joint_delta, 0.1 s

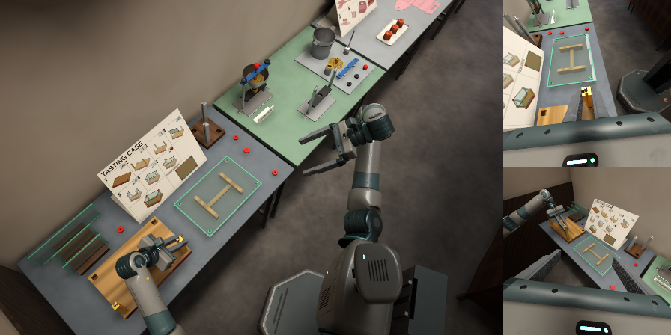R joints 125 79 -46 132 -60 96 51, 350 -334 434, 72 34 -60, 34 -93 -13, 128. L joints 82 20 -57 66 -69 95 -62, 681 13 164, -26 -66 -71, -93 37 0, 20. Torso joints 617. Base. Camera 380 318 1437, 11 -47 -87, -94 -33 6

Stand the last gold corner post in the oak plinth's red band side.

L494501498502498496497481 B500500500
